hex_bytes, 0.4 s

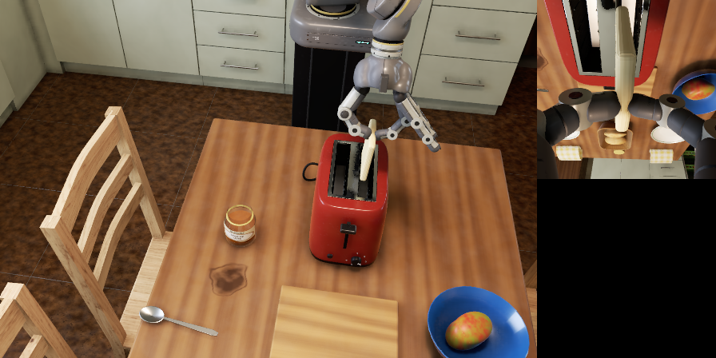R 221 774 865, -5 95 -30, 99 0 -16, 5, tips 0 -17 158, 30 121 161, 0 11 160, -30 121 161. Camera 1849, 0 72 69, 100 0 0

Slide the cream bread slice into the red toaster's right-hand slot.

800800800800800800FA4800800800800800800800800800800800800
